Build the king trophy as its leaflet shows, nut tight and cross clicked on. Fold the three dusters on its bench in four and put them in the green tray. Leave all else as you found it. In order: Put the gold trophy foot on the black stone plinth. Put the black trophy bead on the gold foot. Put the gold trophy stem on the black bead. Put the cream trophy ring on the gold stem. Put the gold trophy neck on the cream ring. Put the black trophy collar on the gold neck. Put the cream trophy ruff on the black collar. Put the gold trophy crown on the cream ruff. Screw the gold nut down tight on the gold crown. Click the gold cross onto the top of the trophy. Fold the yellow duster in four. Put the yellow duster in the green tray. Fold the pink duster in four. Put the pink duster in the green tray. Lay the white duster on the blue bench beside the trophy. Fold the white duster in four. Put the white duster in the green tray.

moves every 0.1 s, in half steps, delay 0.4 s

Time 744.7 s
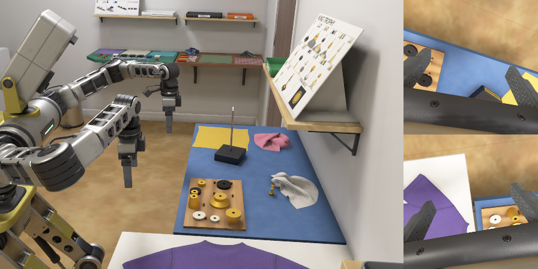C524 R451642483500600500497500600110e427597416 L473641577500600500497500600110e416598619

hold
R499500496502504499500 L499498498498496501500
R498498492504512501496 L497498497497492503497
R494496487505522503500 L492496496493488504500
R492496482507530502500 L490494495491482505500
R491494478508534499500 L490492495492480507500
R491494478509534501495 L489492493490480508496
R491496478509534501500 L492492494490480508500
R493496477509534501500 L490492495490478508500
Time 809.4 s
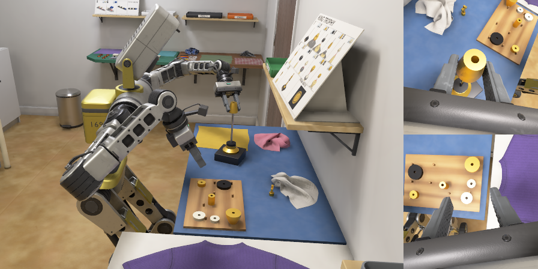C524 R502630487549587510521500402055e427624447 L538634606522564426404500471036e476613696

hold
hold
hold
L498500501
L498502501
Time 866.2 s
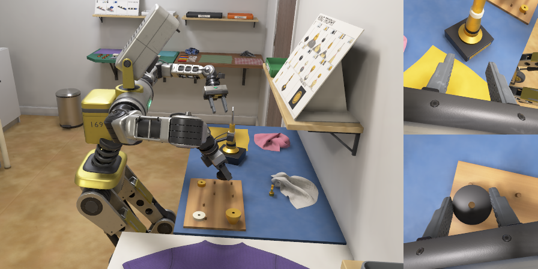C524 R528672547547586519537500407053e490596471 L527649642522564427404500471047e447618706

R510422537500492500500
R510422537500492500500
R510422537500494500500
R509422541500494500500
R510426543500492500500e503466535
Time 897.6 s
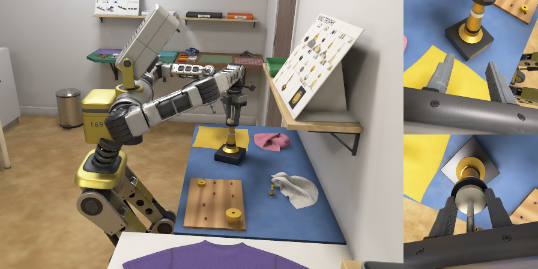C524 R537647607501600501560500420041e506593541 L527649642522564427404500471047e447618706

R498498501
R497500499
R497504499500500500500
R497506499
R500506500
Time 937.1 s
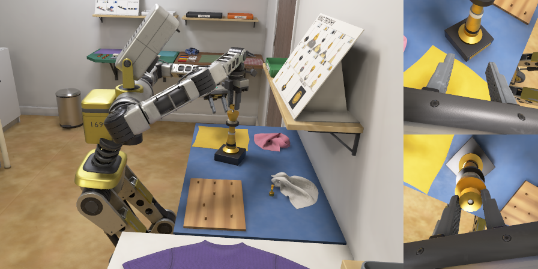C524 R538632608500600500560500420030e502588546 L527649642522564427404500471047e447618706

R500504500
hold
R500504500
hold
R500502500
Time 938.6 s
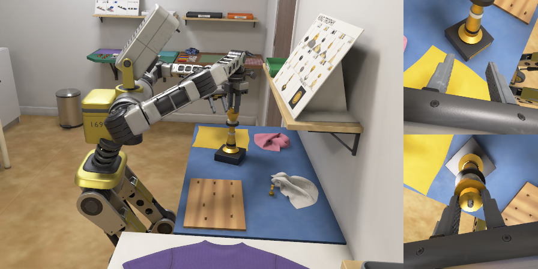C524 R538634608500600500560500420030e503589545 L527649642522564427404500471047e447618706

R500500500
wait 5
R502500499 L503510491500500500493
L506522479
L508534468500500500493
L511540463
L512542460500500500493
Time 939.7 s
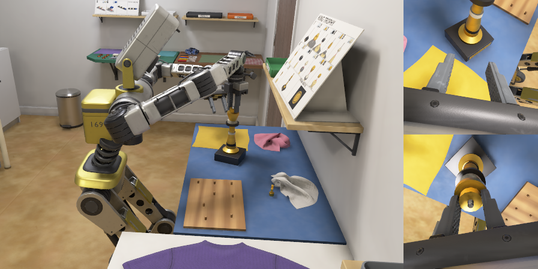C524 R537635608500600500560500420030e503589545 L527650641522564427404500471041e447618706

L512544460
L512546460500500500493
L510546461
L510550465500500500493
L510552472
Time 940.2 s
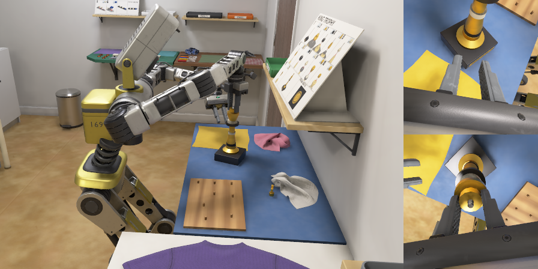C524 R537635608500600500560500420030e503589545 L530662630522564427404500471020e454621705

L508548479500498500496
L505542482
L504534486500500500497
L503524491
L501514496
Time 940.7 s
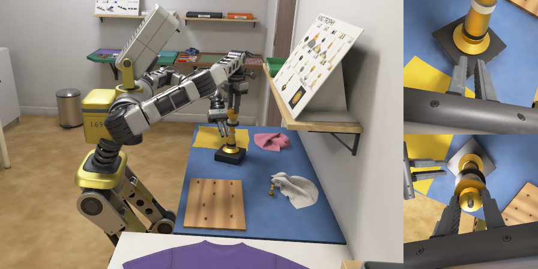C524 R537635608500600500560500420030e503589545 L533674623522564427404500471007e462626702

hold
hold
hold
L500502500
L500508500
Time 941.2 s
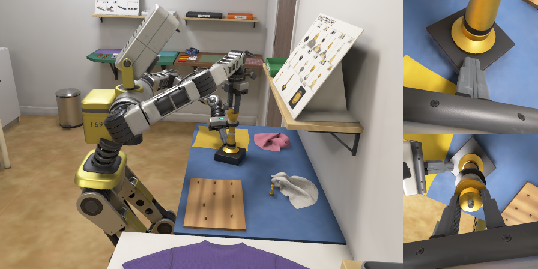C524 R537635608500600500560500420030e503589545 L533680620522564427404500471000e464628701

L502512499
L500516500
L498518501
L496516501
hold
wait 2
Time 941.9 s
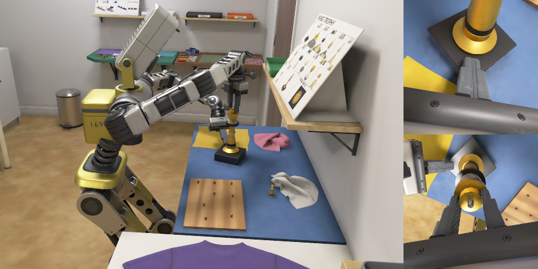C524 R537635608500600500560500420030e503589545 L534680620523563426404501471000e464628701

hold
hold
hold
hold
hold
R502500499500500500504
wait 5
R502500499500506500500
R502500499500518500500
R502500499500528500500
R502500499500532500500
R502500499500532500500
R502500499500532500500
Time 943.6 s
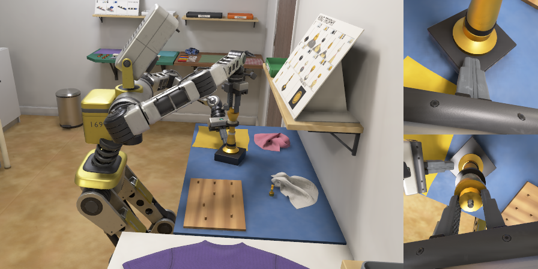C524 R537635608500600500557500418031e503589545 L534680620523563426404501471000e464628701

R502500499500532500500
R502500499500530500500
R502500499500530500500
R502500499500532500500
R502500499500532500500
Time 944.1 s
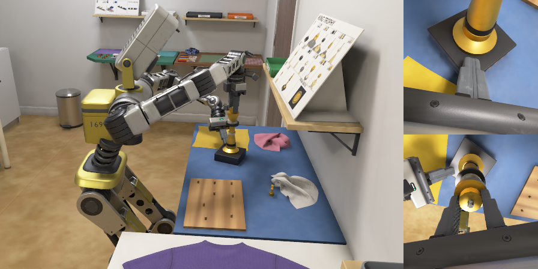C524 R537635608500600500528500404031e502588545 L534680620523563426404501471000e464628701

R501500497500532500500
R501500497500532500500
R502500499500532500500
R502500499500532500500
R502500499500530500500
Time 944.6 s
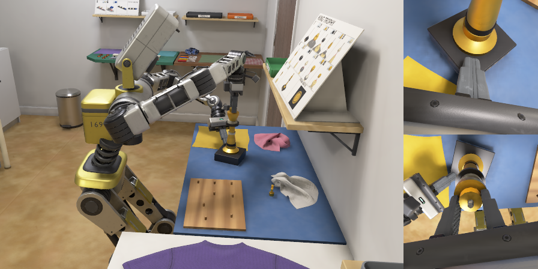C524 R537635608500600500503500400031e502588545 L534680620523563426404501471000e464628701

R502500499500530500500
R502500499500532500500
R502500499500526500500
hold
hold
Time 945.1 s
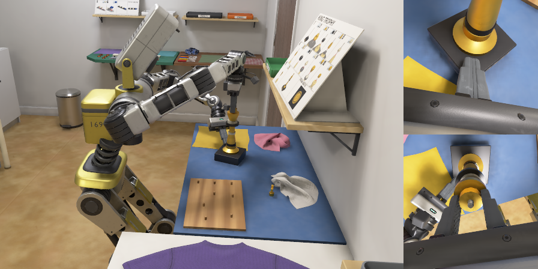C524 R537635608500600500471500404031e502587546 L534680620523563426404501471000e464628701

R502500499500506500500
R502500499500530500500
R502500499500558500500
R502500499500570500500
R502500499498572501500
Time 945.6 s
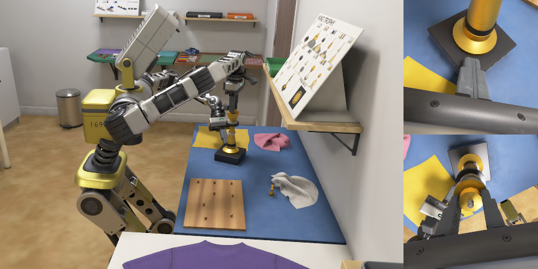C524 R537635608500600500460500408031e502587546 L534680620523563426404501471000e464628701

R502500499498572501500
R502500499500572500500
R502500499500572500500
R502500499498572501500
R502500499498568501500
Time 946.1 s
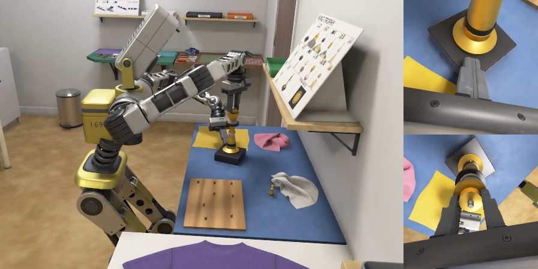C524 R537635608500600500418500443031e501585546 L534680620523563426404501471000e464628701

R502500499500542500500
R501500497500514500500
hold
hold
R502500499500500500517
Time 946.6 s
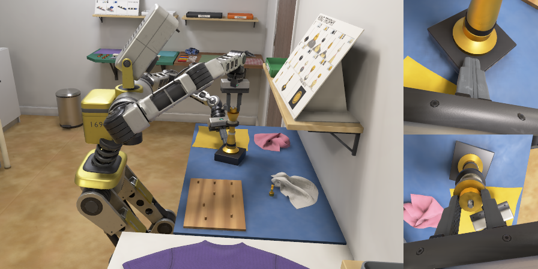C524 R538635608500600500400500505031e500583547 L534680620523563426404501471000e464628701

hold
hold
R501502502
hold
hold
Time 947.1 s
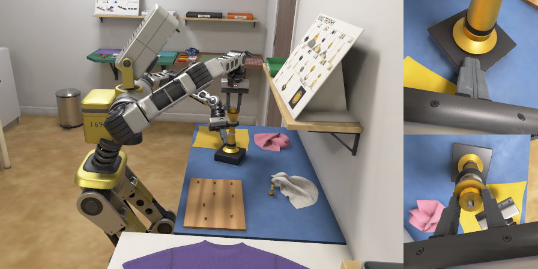C524 R538635608500600500400500506048e500583546 L534680620523563426404501471000e464628701

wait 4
R503502501
hold
hold
hold
R500502500500474500500
R500502500500426500500
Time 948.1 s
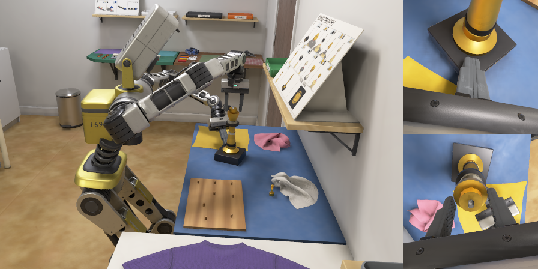C524 R538635608500600500400500506048e500584547 L534680620523563426404501471000e464628701

R502500499500392500500
R503500501500382500500
R501502502500382500500
R500502500500382500500
R502502499500382500500
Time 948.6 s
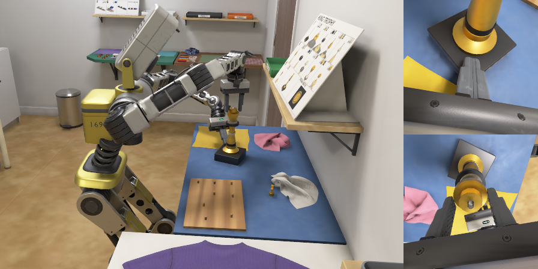C524 R538635608500600500409500459048e501585546 L534680620523563426404501471000e464628701

R502500499500380500500
R501500502500380500500
R501502502500382500500
R502502499500382500500
R502502499500382500500
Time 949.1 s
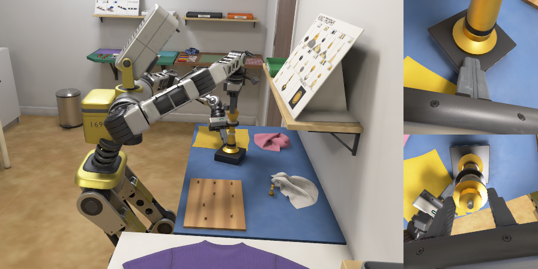C524 R538635608500600500509500400048e503588545 L534680620523563426404501471000e464628701

R502500499500382500500
R501500502500382500500
R501502502500408500500
R503502501500456500500
R502500499500488500500
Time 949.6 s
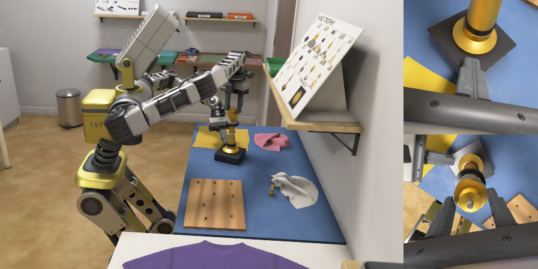C524 R538635608500600500589500454048e504591545 L534680620523563426404501471000e464628701

hold
hold
hold
R501502502501502502495
hold
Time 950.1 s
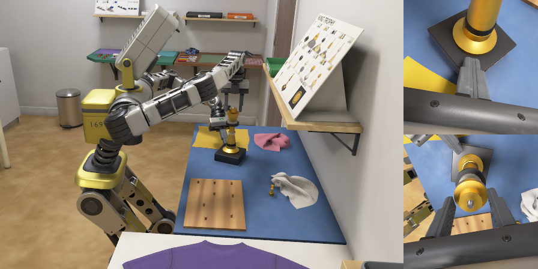C524 R538635608501600500600499495048e504592545 L534680620523563426404501471000e464628701

R503502501498500501495
R502500499498500501495
R500500500500500500495
R501500502500500500495
R503502501500500500495
R503502501500500500495
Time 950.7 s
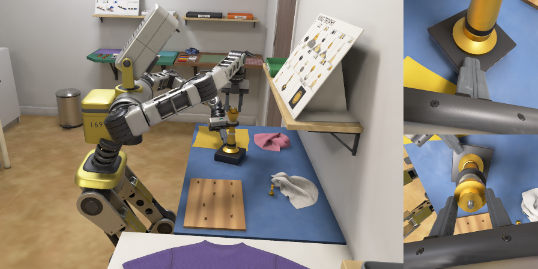C524 R537635608500600499600500494036e504592546 L534680620523563426404501471000e464628701

hold
R502502499500500500495
R502502499500500500495
R502502499500500500504
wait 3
R500502500500518500500
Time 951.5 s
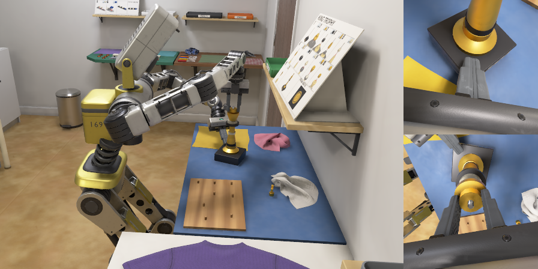C524 R538635608500600499600500494031e504592546 L534680620523563426404501471000e464628701

R500502500500550500500
R503502501500570500500
R503502501500578500500
R503500501500580500500
R503500501500580500500
R503500501500578500500
R503500501500578500500
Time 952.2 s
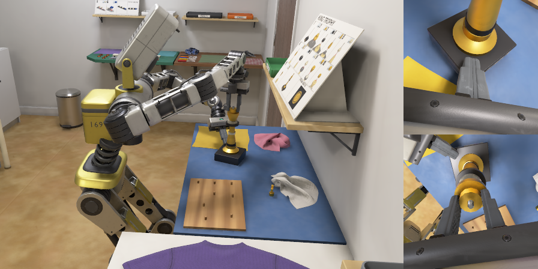C524 R538635608500600499587500450031e504591546 L534680620523563426404501471000e464628701

R503500501500580500500
R500500500500580500500
R500500500500578500500
R501500502500578500500
R501500502500578500500
